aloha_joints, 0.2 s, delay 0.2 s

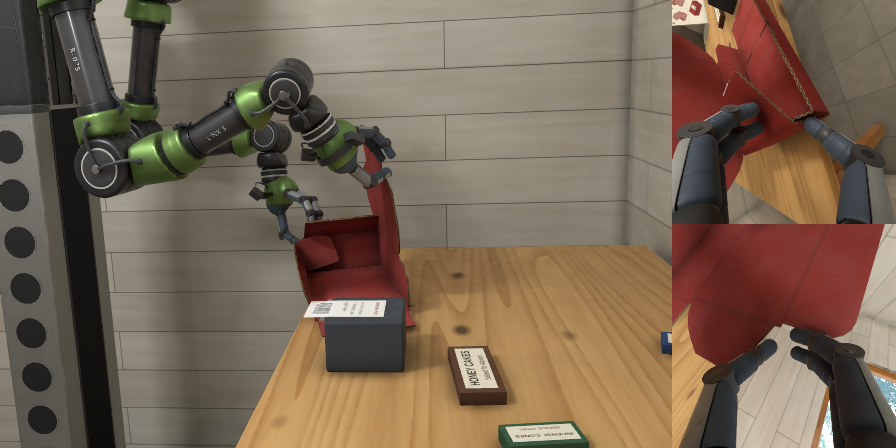R joints 9 3 114 19 -89 -67, 592 -148 1039, 59 73 -35, -6 47 88, 14, tips 0 -16 145, 12 15 146, -12 14 146. L joints -12 -20 117 10 -91 -25, 410 75 869, 55 -53 -64, -56 33 -76, 47, tips 0 31 144, 12 -35 146, -12 -30 145. Torso joints 687. Base. Camera 673 -1435 1187, -13 97 -19, 99 12 -4
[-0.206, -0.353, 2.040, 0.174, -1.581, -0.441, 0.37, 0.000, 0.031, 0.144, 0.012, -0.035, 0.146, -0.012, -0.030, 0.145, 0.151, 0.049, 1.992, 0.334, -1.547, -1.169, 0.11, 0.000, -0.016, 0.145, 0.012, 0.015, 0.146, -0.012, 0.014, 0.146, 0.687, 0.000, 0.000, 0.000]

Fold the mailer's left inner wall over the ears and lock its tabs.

[-0.341, -0.193, 1.932, 0.004, -1.858, -0.359, 0.34, 0.000, 0.032, 0.145, 0.012, -0.031, 0.146, -0.012, -0.031, 0.146, 0.150, 0.052, 1.989, 0.334, -1.547, -1.170, 0.11, 0.000, -0.016, 0.146, 0.012, 0.015, 0.146, -0.012, 0.014, 0.147, 0.687, 0.000, 0.000, 0.000]
